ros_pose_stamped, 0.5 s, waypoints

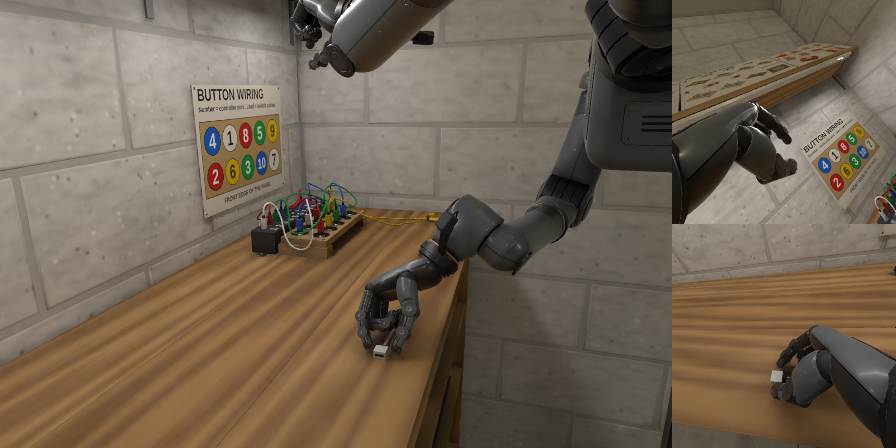R 366 256 878, -8 66 -75, 98 -7 -16, 12, tips 16 26 124, 25 67 125, 6 44 75, -13 40 67. L 538 126 1292, 71 -41 -57, -49 29 -82, 12, tips 17 -27 123, 25 -66 125, 6 -43 74, -13 -40 66. Base. Camera 153 840 1226, 42 -87 -27, -90 -43 -2
right_pose: {position: {x: 0.3657, y: 0.2564, z: 0.8779}, orientation: {x: -0.703, y: -0.617, z: -0.200, w: 0.292}}
right_gripper: {position: 0.0123}
right_thumb: {thumb_x: 0.0164, thumb_y: 0.0264, thumb_z: 0.1237}
right_index: {index_x: 0.0253, index_y: 0.0666, index_z: 0.1246}
right_middle: {middle_x: 0.0056, middle_y: 0.0439, middle_z: 0.0749}
right_ring: {ring_x: -0.0131, ring_y: 0.0402, ring_z: 0.0667}
left_pose: {position: {x: 0.5383, y: 0.1256, z: 1.2921}, orientation: {x: -0.442, y: 0.768, z: -0.401, w: 0.233}}
left_gripper: {position: 0.0117}
left_thumb: {thumb_x: 0.0169, thumb_y: -0.0267, thumb_z: 0.1233}
left_index: {index_x: 0.0253, index_y: -0.0663, index_z: 0.1250}
left_middle: {middle_x: 0.0056, middle_y: -0.0435, middle_z: 0.0745}
left_ring: {ring_x: -0.0131, ring_y: -0.0402, ring_z: 0.0663}
base: {forward: 0.0000, left: 0.0000, turn_left: 0.000}

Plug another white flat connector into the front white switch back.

right_pose: {position: {x: 0.3659, y: 0.2569, z: 0.8694}, orientation: {x: -0.703, y: -0.617, z: -0.201, w: 0.293}}
right_gripper: {position: 0.0114}
right_thumb: {thumb_x: 0.0164, thumb_y: 0.0279, thumb_z: 0.1237}
right_index: {index_x: 0.0250, index_y: 0.0666, index_z: 0.1245}
right_middle: {middle_x: 0.0056, middle_y: 0.0440, middle_z: 0.0747}
right_ring: {ring_x: -0.0132, ring_y: 0.0399, ring_z: 0.0665}
left_pose: {position: {x: 0.5383, y: 0.1249, z: 1.2924}, orientation: {x: -0.442, y: 0.768, z: -0.401, w: 0.234}}
left_gripper: {position: 0.0121}
left_thumb: {thumb_x: 0.0163, thumb_y: -0.0267, thumb_z: 0.1233}
left_index: {index_x: 0.0253, index_y: -0.0664, index_z: 0.1251}
left_middle: {middle_x: 0.0056, middle_y: -0.0435, middle_z: 0.0746}
left_ring: {ring_x: -0.0133, ring_y: -0.0402, ring_z: 0.0664}
base: {forward: 0.0000, left: 0.0000, turn_left: -0.001}
